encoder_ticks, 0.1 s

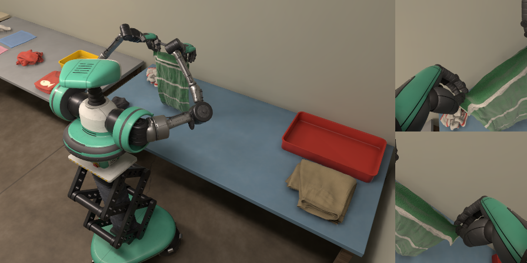R joints 87 33 -42 105 50 -97 44, 559 -112 443, 26 9 -96, 96 10 27, 0, tips 15 45 122, 22 56 126, 4 52 125, -12 47 122, -27 49 109. L joints 87 30 -42 103 49 -96 43, 559 86 442, 26 -10 -96, -95 15 -27, 0, tips 14 -50 120, 24 -57 126, 4 -60 127, -13 -50 122, -27 -52 109. Torso joints 256. Base. Camera -620 -976 1296, 60 41 -68, 54 -84 -3
3038,2429,1572,3238,2612,944,2544,0,15,45,122,22,56,126,4,52,125,-12,47,122,-27,49,109,3038,2391,1567,3225,2603,952,2533,0,14,-50,120,24,-57,126,4,-60,127,-13,-50,122,-27,-52,109,256,0,0,2048

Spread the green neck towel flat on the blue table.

3011,2420,1575,3222,2597,954,2530,0,21,79,100,19,29,113,5,40,119,-12,48,122,-27,50,109,3012,2382,1570,3210,2590,961,2520,0,20,-78,102,20,-35,115,5,-43,119,-13,-50,122,-27,-52,109,281,0,0,2048
